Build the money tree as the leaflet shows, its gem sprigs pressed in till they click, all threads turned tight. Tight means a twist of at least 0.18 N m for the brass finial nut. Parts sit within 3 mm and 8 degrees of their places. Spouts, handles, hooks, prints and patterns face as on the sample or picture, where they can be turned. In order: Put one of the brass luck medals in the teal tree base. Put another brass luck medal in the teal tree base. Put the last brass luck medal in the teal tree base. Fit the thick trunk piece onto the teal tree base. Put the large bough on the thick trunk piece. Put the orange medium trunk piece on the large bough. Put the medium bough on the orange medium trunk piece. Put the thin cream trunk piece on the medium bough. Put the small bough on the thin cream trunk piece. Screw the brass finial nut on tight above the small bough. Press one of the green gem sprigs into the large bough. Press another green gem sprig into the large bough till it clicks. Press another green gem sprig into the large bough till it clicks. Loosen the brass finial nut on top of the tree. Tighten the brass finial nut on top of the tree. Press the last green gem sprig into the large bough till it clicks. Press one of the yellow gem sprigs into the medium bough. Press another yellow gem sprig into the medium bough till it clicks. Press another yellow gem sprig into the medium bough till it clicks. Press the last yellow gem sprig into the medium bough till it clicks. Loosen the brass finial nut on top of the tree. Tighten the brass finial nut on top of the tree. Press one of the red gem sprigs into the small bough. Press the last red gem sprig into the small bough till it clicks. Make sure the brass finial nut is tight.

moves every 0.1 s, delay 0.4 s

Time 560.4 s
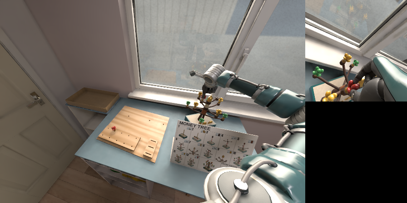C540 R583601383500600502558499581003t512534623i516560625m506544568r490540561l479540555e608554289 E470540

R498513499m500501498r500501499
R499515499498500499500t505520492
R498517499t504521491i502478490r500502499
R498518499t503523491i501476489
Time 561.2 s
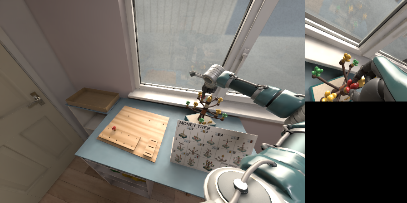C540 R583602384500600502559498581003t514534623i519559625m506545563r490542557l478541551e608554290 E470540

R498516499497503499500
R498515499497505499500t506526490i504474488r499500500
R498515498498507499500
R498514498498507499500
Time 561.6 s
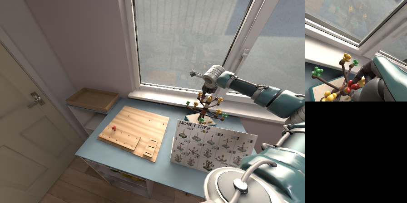C540 R583602385500600503559498581003t512534623i517559624m506545562r490543556l478541551e608554290 E470540

Rt508524491i504476489
R499514497
Rt508522492i504477490
hold
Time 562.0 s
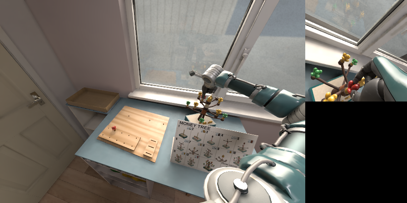C540 R583602384500600503564498577003t510534622i516559624m506545562r490543556l478541551e608555291 E470540

R498514498497501500500
R499514497497503500500
R499514497497506499500
R499514497497507499500
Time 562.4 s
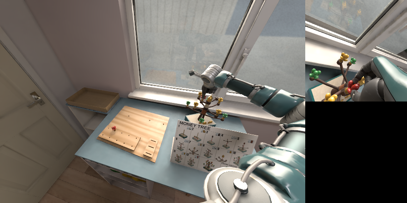C540 R583602384500600503566498575003t510534622i517559624m506545562r490543556l478541551e607555291 E470540

R499514497497507499500
R499514497498505500500
hold
hold
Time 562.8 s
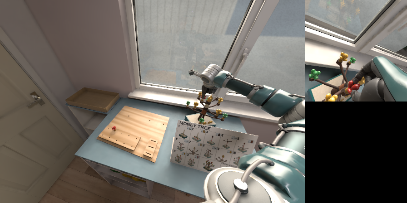C540 R583602384500600503568498573003t510534622i517559624m506545562r490543556l478541551e607556292 E470540

R499511497t506516495i502483493
R498508498t502506498i501494498
R498505498t500499500i500501500
R498503498t500499500
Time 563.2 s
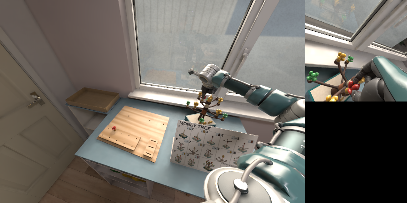C540 R583602384500600503574498568002t509535622i517559624m506545562r490543556l478541551e606557293 E470540

R498501499t500498500i500502500
R498500499t500497500i500503500
R498499499t501493501i500507501m500500502r500499501l500499501
R498496499t503485502i499515501m500499506r500499502l500499504
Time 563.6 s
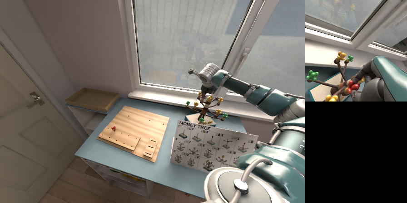C540 R583601384500600502574499567003t509534622i517560624m506545562r490543556l478541551e606557293 E470540

R497487498t506480502i499516501m500498507r500498506l500499503
R495478498500499500500t507482501i499510500m500499508r500499504l501499506
R480478496500496500500t503494500i499503500m500500506l501499504
R463484494500493500500t500502500r500498503l501499504
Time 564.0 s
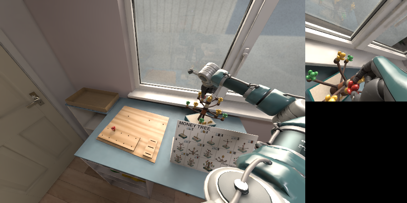C540 R582601383500600500574500567008t509531622i517563624m506545563r490543556l478541551e605557293 E470540

R452496493500491499500t499505500m500500502r500498503
R447507493500489499500m500500501r500499503
R446514492500488500500
R446516492500488500500r500501502
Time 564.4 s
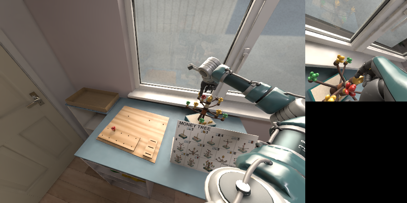C540 R578594383500600500572500569034t516512624i516578625m506543572r490541561l478540557e604558294 E470540

R446517492500487500500l500500501e485511517
R446517492500487500500e484510517
R447517492500486500500
R447518492500486500500
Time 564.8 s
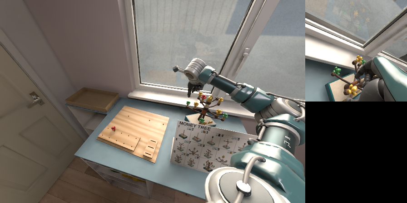C540 R560595381501600501562499578029t515516624i515577625m506543574r490539564l478539559e599563301 E470540

R447519492500486500500
R447519492500486500500
R448519492500486500500
R448519492501486500500e474513515
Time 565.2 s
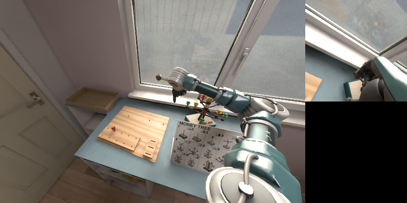C540 R534603378502600501543498590029t515516624i515577625m506543574r490540566l478539560e592568309 E470540

R448519492501485500500
R448519492501485500500
R448520491500485500500
R448520491500486500500
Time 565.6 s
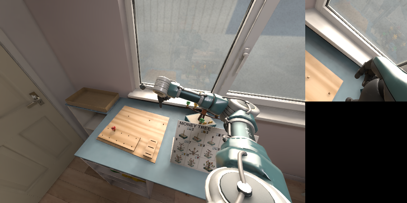C540 R511612375502600501523498597029t515516624i515577625m506543574r490540566l478539560e580575317 E470540

R448520492501486500500
R448520492501486500500e466511508
R449520492500486500500
R449520492500486500500
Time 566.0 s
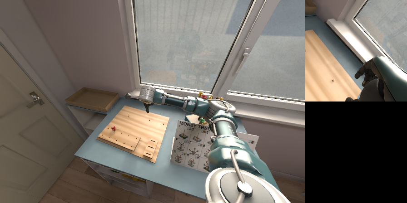C540 R488620372502600502501498600029t515516624i515577625m506543574r490540566l478539560e567582323 E470540

R449522492500487500500
R449522492501487500500
R450523492501487500500e462510498
R451524492501488500500e462507497
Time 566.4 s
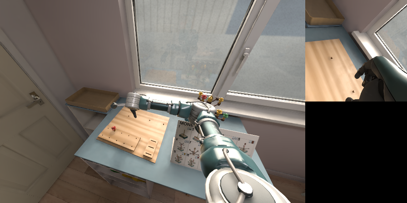C540 R469628370502600503483497598029t515516624i515577625m506543574r490540566l478539560e552587327 E470540

R452526493501489501500
R456528493501490501500
R470527494500492500500
R483522497500495500500
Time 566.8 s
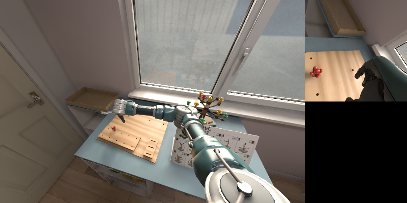C540 R447638367503600503463498593029t515516624i515577625m506543574r490540566l478539560e535592327 E470540

R494513498
hold
hold
R500499499
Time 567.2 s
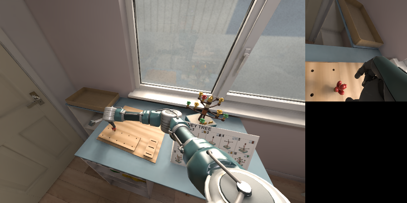C540 R426651365502600504448498585029t515516624i515577625m506543574r490540566l478539560e520597324 E470540

hold
hold
R500507499t500504500i500495500
R500515499
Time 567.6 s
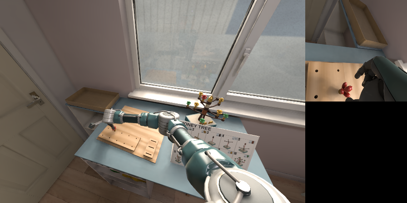C540 R424654364502600504446497584029t515516624i515577625m506543574r490540566l478539560e518598323 E470540

R500519499t500504500i500495500
R500518499t500503500i500495500
R500514498t500503500i500495500
R500508498t500503500i500495500
R500504498t500503500i500495500
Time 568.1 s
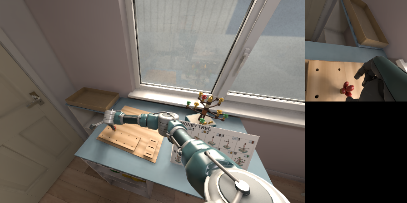C540 R424658365502600504446497584025t515519624i515574625m506543574r490540566l478539560e518599322 E470540

R500503498t500504500i500495500
Ri500495500
Rt500504500i500495500
Rt500504500i500494500
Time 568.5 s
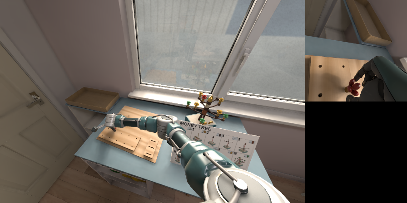C540 R424664365502600504446497584019t515522624i515569625m506543574r490540566l478539560e517602320 E470540

Rt500502500i500496499
R500497499t501506498i501492497m500500498r500500498l501500498
R500490499t501511497i502489496m500500497r500500497e501493504
R501480499t501513496i502489496l501501497
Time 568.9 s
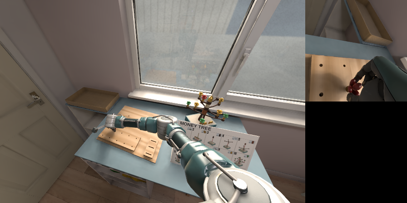C540 R424665365502600504446497584013t515526624i515564626m506543574r490540566l478539560e517602320 E470540

R512471501501502500500t501514497i502489497m500500497r500500497
R525466502500504500500m500500497r500500497l501500497
R537466504500506500500t501511498i501490497m500500497l500500498
R543469505500507500500t501512497i501488496m500500497r500500497l500500498e539486509
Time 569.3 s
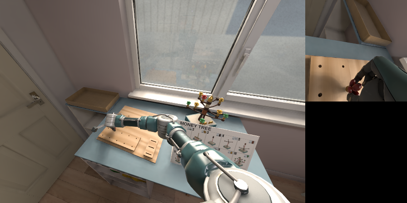C540 R424662365502600504446497584012t515526624i516561625m506544572r490540564l479539558e517601321 E470540

R546471506500507500500t501513496i502486495m500500497r500501497l500500498
R547472505499507500500t502516496i503484495m500500497l500501498
R548474505499508500500i503484494m500500497r500501498l500501498
R548474506499508500500m500500497r500501498l500501498
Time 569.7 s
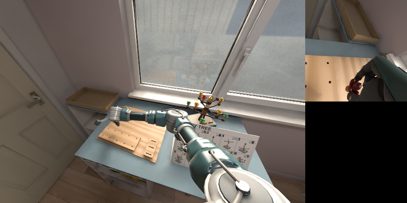C540 R437648366502600505452496588011t515527624i516562625m506544568r490540561l479540555e528597325 E470540

R548475506499508499500m500501498l500501498e539483498
R548475505500508499500e538482496
R548476505500508500500t502517495i502485495m500501499r500501499e538483493
R549476506500508500500
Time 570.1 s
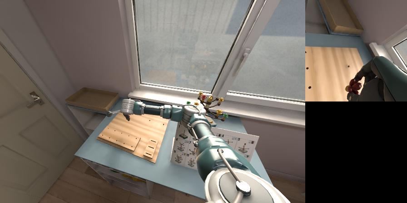C540 R457637369501600504462497593011t515527624i516561625m506544565r490541558l478541553e546591326 E470540

R549476506500508500500t501515496i501488496r499502499
R549476506499509500500t501509498i501492498
R549476506499509500500t501507498i501494498
R548476505500509499500i501493498
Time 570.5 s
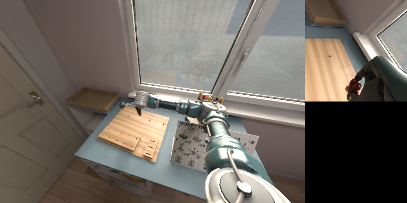C540 R479626372502600504474497596011t515527624i516561625m506545563r490542556l478542551e563584324 E470540

R549477505500509499500m500500501r500500501
R549477506500509500500
R549477506500509500500
R549476505499509500500
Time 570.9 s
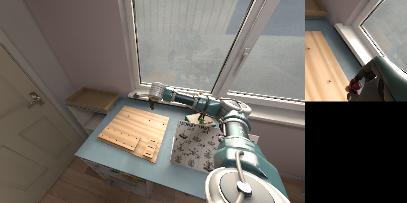C540 R500616375502600503487497599012t515527624i516562625m506545563r489543556l478542551e578577318 E470540

R549476506499508500500
R549476506500509500500
R549476505500509499500
R549477505500509499500
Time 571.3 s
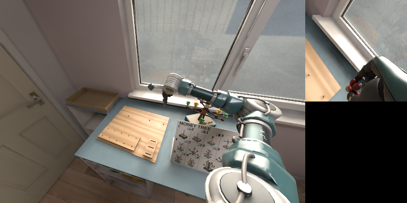C540 R522607378502600502500498600012t515527624i515562625m506545563r490543557l478542551e591569310 E470540

R549477505500508500500
R550478505500508500500
R551479506500509500500
R551480506500509500500
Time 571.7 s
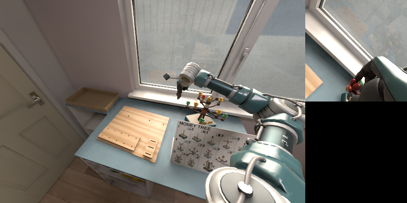C540 R543596381503600501513498599012t515527624i515562625m506545563r490543557l478542551e599562301 E470540

R551481505500508499500t500507499
R551483505500508499500
R552487505500508500500t500508499i501492498
R553491505500508500500t500507498i501493498e504500495
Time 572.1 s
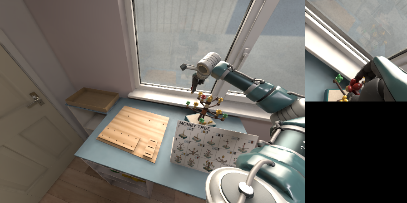C540 R566588384502600501526499597012t515527624i515562625m506545563r490543557l478542551e605557294 E470540

R553498505500507499500t500508498i501492498e502502496
R551507505500507499500t501510498i502490497
R543521504500507499500t501511497i502488496r500500499
R533532502501506500500t501513497i502486496m500500499
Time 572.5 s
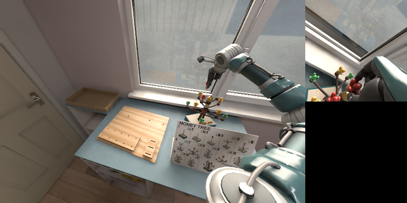C540 R589581387502600500537499593012t515527624i515562625m506545563r490543557l478542551e607555289 E470540

R519533500501505500500t501515496i502485495
R507527499t502516496i503484495
R500515498500501499500t501514497i502486496
Rt501508498i501492498
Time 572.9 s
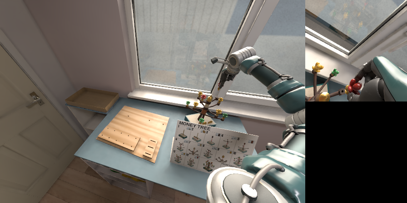C540 R609587390502600499547500588011t515527624i516562625m506545563r490543556l478542551e608554287 E470540

R499499498t501506499i500493498
Ri501493498m500500501
R500499499500501501500
R500502500498504503500t501508498
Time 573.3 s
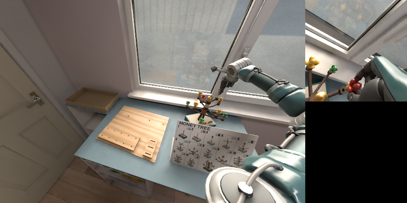C540 R612597390502600499550500587011t515527624i516562625m507545562r490543556l478542551e608554286 E470540

R500504501496506505500
R499505500496504504500
R499504499
hold
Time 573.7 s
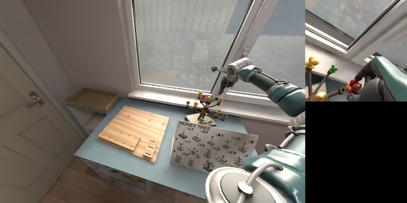C540 R613597391502600499550500586012t515526624i515562625m507545563r490543556l478542551e608554286 E470540

hold
hold
hold
R500500499
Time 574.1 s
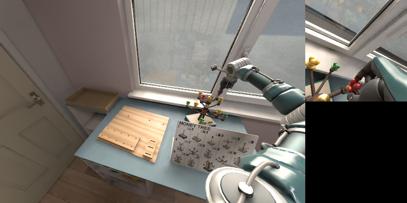C540 R613599391496600494555507583012t515527624i515562626m507545563r490543556l478542551e607556289 E470540

R500501498
R499502498
R499502498
hold
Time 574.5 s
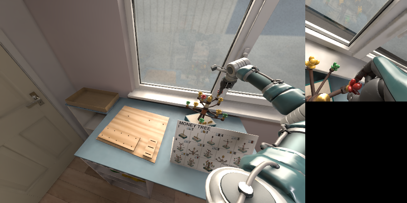C540 R613599391497600494555507583012t515527624i515562626m507545563r490543556l478542551e607556289 E470540

hold
hold
hold
hold
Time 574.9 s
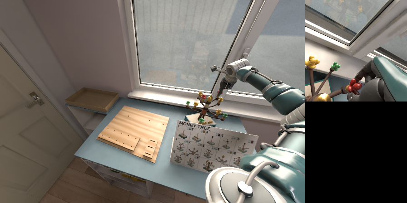C540 R613601391497600494555507583012t515527624i515562626m507545563r490543556l478542551e607556289 E470540

R500501498
R500503498
R499503498
R499502498
R499501498
hold
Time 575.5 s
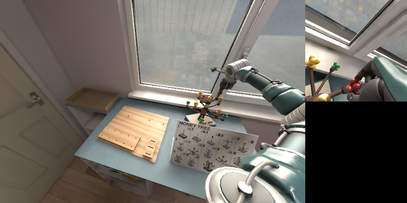C540 R613601391497600494555507583012t515527624i515562626m507545563r490543556l478542551e607556289 E470540

hold
Rt500505499i501494499r500500501
Rt500502500i500498500r500500501
Rt500499500i500501500r500500499
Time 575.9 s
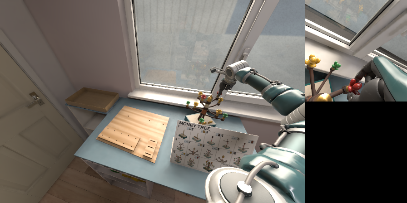C540 R613602391497600494555507583012t515527624i515562626m507545563r490543556l478542551e607556289 E470540

Rt500499500r500500499
Rt500498500i500502500
Rt500498500i500502500
Rt501494500i500507500m500499502r500499502l500499501
Rm500500502r500497503
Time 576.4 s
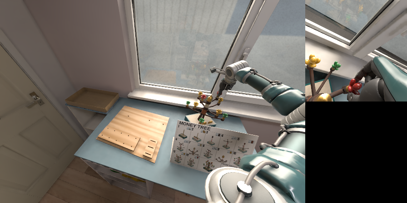C540 R613603391497600494555507583013t515526624i515563626m507545563r490543557l478542551e607556289 E470540

Rt501498500m500499507r500498506l501498505
Rt500501500m500499507r500499504l501499504
Rm500499507r500500503l501498504
R499498498m500500502r500500502l501500504
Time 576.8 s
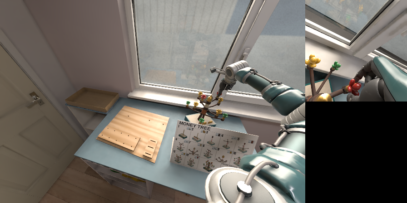C540 R613602391497600494555507583017t515523624i515566626m507545564r490543556l478541551e607556289 E470540

R499497497m500500502r500500502
R499495497502500500500m500500502r500500502
R499493497503500499500r500500502l500500502
R499491497503500498500r500500502
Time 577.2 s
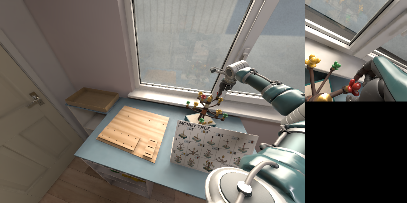C540 R613602391497600494555507583021t515521624i515571626m507543571r490540562l478539556e607556289 E470540

R499490497503500498500r500500502
R498491498502500498500
R498493498502500498500
hold
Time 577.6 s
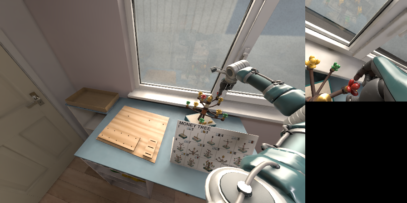C540 R613601391497600497555505583020t515522624i515571626m507543574r490540564l479539559e607555288 E470540

hold
hold
R499501498500501500500t500505500i500493499
R499503498500502500500t500511500
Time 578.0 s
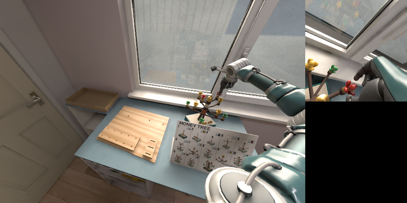C540 R612597391500600500555500583021t515522624i515571626m507543574r490540566l479539560e608554287 E470540

R499504498500503500500
R499504499t500504500i500496500
R499505499t500502500i500496500
R499505498
